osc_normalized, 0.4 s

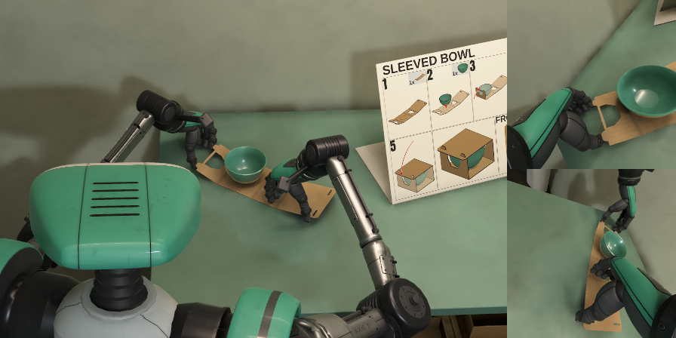R 606 -142 21, -2 -12 -99, 52 84 -11, 83, tips 15 -2 125, 21 95 126, 4 96 125, -13 97 122, -28 96 107. L 724 82 17, -4 -13 -99, -98 20 2, 58, tips 15 -11 125, 21 -84 125, 4 -84 125, -12 -85 122, -28 -87 109. Base. Camera -504 -328 1176, 71 17 -68, 24 -97 1

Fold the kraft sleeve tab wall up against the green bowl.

[0.000, 0.000, 0.000, 0.000, 0.000, 0.000, -0.73, 0.000, 0.000, 0.000, 0.000, 0.000, 0.000, 0.000, 0.000, 0.000, 0.000, 0.000, 0.000, 0.000, 0.000, 0.000, -0.019, -0.078, 0.065, -0.393, 0.108, 0.001, -0.23, 0.000, 0.000, 0.000, 0.000, 0.000, 0.000, 0.000, 0.000, 0.000, 0.000, 0.000, 0.000, 0.000, 0.000, 0.000, 0.000, 0.000, 0.000]
